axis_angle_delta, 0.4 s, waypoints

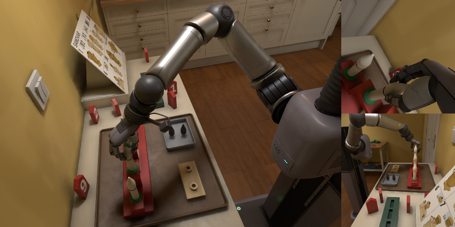R 545 -88 179, -1 0 -100, 96 28 -1, 15, tips 11 26 104, 20 52 105, 4 54 105, -8 35 47. Base. Camera 471 297 666, -10 -72 -68, -98 20 -6

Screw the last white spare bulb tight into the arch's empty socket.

position: 0.1 -0.1 -0.2; rotation: 0.00 -0.02 -1.00 33.9; gripper: 0.0; thumb: 0.4 2.6 -1.1; index: -0.2 -1.3 -0.5; middle: 0.0 -1.3 -0.6; ring: -0.1 0.1 -0.1
base: 0.0 0.0 0.0
